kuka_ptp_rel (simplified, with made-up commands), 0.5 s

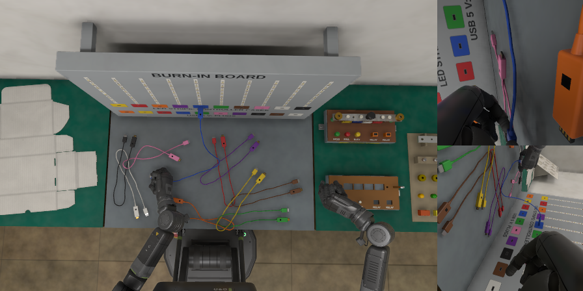R joints -31 45 35 109 105 -61 -130, 352 -420 163, 81 0 -59, 0 100 0, 16, tips 15 25 124, 15 69 125, 6 44 74, -10 40 66, -21 39 60. L joints -12 12 -29 110 -50 -61 1, 375 218 20, 33 74 -59, -92 40 0, 4, tips 18 -33 106, 18 -59 108, 6 -44 66, -9 -40 59, -21 -40 53. Torso joints 383. Base. Camera 339 -29 1275, 13 -1 -99, 1 -100 1

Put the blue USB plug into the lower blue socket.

R: PTP_REL {A1 -0.01, A2 0.07, A3 0.07, A4 0.08, A5 0.01, A6 -0.01, A7 0.14}
R: GRIP(16.7)
L: PTP_REL {A1 2.94, A2 -0.03, A3 -0.11, A4 13.39, A5 6.24, A6 -11.09, A7 -12.40}
L: GRIP(0.0)
L: SET_thumb({thumb_x -0.3, thumb_y 6.1, thumb_z 3.2})
L: SET_index({index_x -1.0, index_y -5.2, index_z 3.7})
L: SET_middle({middle_x 0.0, middle_y -0.5, middle_z -1.9})
L: SET_ring({ring_x -0.5, ring_y -0.6, ring_z -1.0})
L: SET_little({little_x -0.3, little_y -1.1, little_z -2.2})
SET_torso({t1 -0.8})
